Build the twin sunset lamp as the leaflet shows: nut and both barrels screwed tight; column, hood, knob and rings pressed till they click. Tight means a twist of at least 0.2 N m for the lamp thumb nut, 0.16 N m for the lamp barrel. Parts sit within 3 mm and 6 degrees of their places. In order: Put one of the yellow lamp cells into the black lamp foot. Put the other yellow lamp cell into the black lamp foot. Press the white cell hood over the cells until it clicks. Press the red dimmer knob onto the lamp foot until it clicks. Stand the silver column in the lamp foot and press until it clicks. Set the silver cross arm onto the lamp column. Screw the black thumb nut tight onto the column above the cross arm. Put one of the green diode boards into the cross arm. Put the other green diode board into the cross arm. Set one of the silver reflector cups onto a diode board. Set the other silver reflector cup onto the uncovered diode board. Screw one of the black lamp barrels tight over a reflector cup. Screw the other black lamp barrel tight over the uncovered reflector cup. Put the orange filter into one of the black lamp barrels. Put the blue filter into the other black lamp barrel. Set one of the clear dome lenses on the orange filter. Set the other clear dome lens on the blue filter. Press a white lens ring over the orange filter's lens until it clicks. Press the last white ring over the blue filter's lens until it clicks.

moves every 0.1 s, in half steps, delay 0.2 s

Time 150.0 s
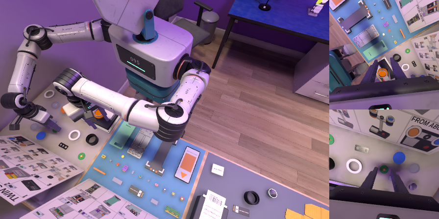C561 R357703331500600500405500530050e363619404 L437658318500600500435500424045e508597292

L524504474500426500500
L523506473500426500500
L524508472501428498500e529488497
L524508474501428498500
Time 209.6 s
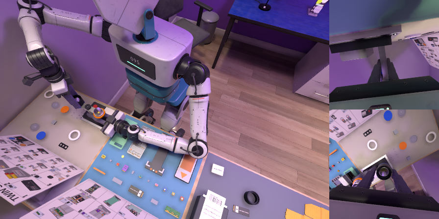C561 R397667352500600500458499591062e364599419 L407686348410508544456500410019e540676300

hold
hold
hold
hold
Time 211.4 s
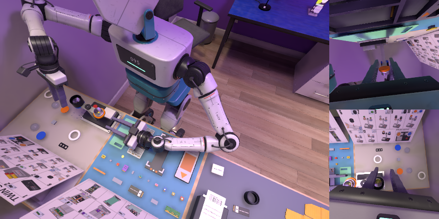C561 R382660341480592466414500551040e362603431 L440683329410513542458500409053e575666307

R453536460461440511500e503572591 L585486436490492479500
R459536466461440507500e511562584 L584488437490492477507
R471534478465448502500 L573490445490492479500
R483532489469458500500 L564492454493492483500
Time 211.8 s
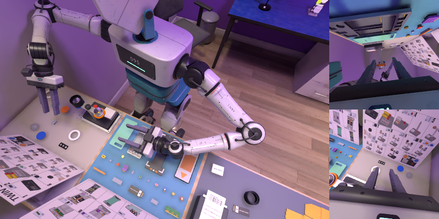C561 R373667332496577436400500507040e362617449 L459680315411530536463500407067e590643308

R491532495472460497500 L560492459495494484500
R500532504475462496500 L559492460495494484500
R509534514476464494500 L558494462495494484500
R515532519476464494500 L556494466495494484500
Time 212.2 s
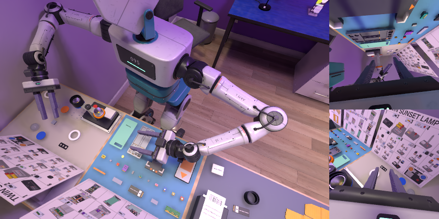C561 R371674331519562424403501476040e364624457 L473678306414543529468500405067e597624312

R522532523475460492500 L561494464493494483500
R533530528472456488500 L569496461494494481500
R540526532471452483500e496546478 L576494458495494479500
R549520541471448478500 L585494456494492477500
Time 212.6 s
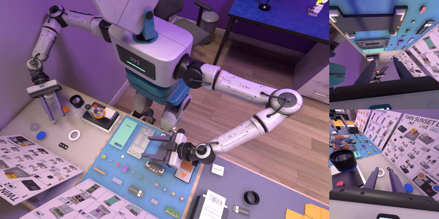C561 R376682338550543425416501445040e364629457 L489677297420556522473500404067e599607319

R561516552471440474500 L596494453493490474500
R572504557472440472500 L599492452493490474500
R582498551478448473500 L601492453494492472500
R594500519489466483500 L602494454496492473500
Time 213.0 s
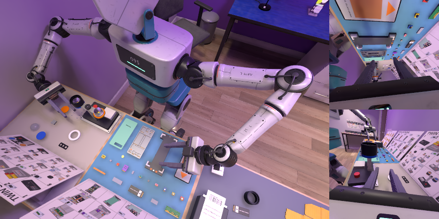C561 R388685347580519443442500418040e362640447 L507675289430570514480500402067e598593329

R601506487497484492500 L602492454496492473500
R594508470e499508484 L604492455496490473500
R576508467500500500500e499508484 L604494455497490471500
R553506471e498504486 L603498456497490471500
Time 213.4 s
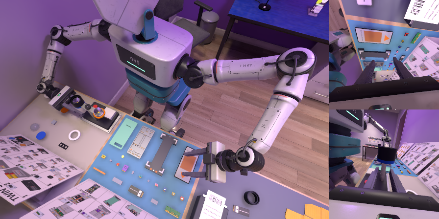C561 R408685347589508456456500410040e362645442 L530673279444583508486500401067e596584335

R534504482500500500476e500506491 L605502457497490471500
R515500492e500502496 L607508458498490470500
R505502498 L605516457498490470500
L602524458498490470500
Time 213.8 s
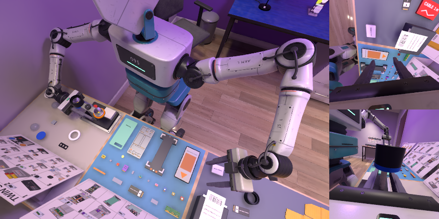C561 R416686343589508456456500410020e362646439 L556674269465594502495500400067e592579335

L602532460499492472500e482498468
L602538460499492472500
R500502500502500501495 L599542461499490470500
R500504500 L596544462499490475500
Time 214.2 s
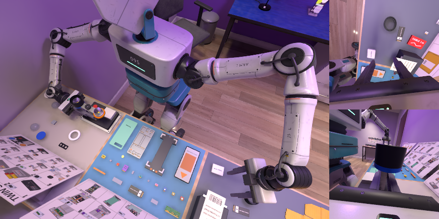C561 R416686343589508456456500410020e362646439 L579681260486599500502501400067e589579328

R500508500 L592544462499494479500
R500510500 L580546467499496484500
R500512500 L561546473
L533540483
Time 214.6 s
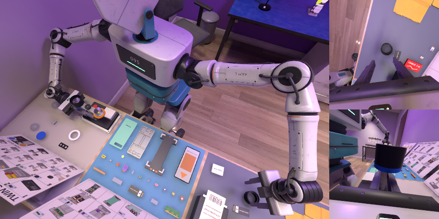C561 R416686343590508456456500410020e362646439 L596689254498600501506501400067e589587319

L512532495499500497500
L501518498
R500514500501502503500
hold
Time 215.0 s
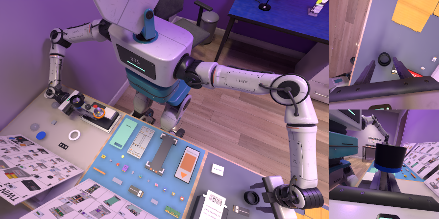C561 R416686343590508456456500410020e362646439 L601696252500600500507500400067e590592316

hold
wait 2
L498502499
L498516499
L498530499
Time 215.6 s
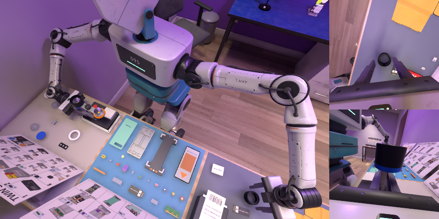C561 R416686343590508456456500410020e362646439 L601697252500600500507500400067e590592316

L498532499
L498526499
L499514497
hold
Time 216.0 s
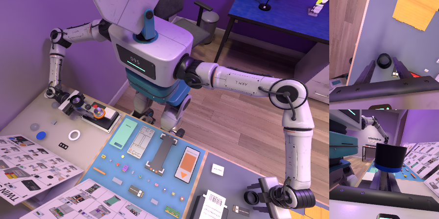C561 R416686343589508456456500410020e362646439 L601702252500600500507500400067e591596315

hold
L500500500500500500476
hold
hold
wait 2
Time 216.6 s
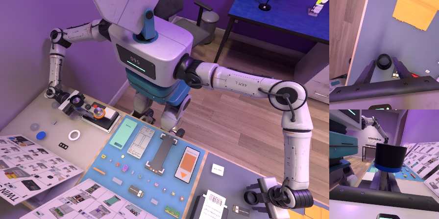C561 R416686343589508456456500410020e362646439 L601703252500600500507500400061e591596315

hold
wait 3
Le512510508
Le521520515
Le523524516
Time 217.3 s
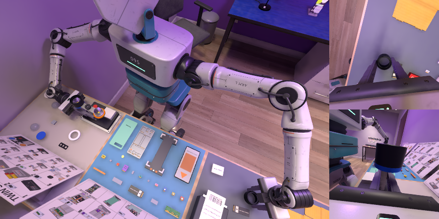C561 R416686343589508456456500410020e362646439 L601703252500600500507500400052e592597315

Le521526515
Le520526515
Le518524514
Le518524514
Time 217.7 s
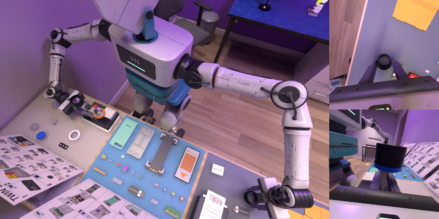C561 R416686343589508456456500410020e362646439 L601703252500600500507500400052e597602319

Le516526513
Le513526509
Le512524508
Le511522510
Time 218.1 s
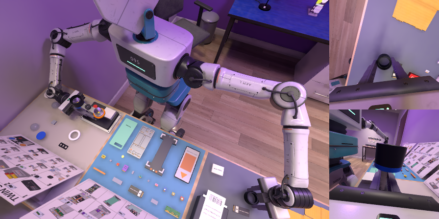C561 R416686343589508456456500410020e362646439 L601703252500600500507500400052e600608321

Le510524507
Le509522509
Le508524506
hold
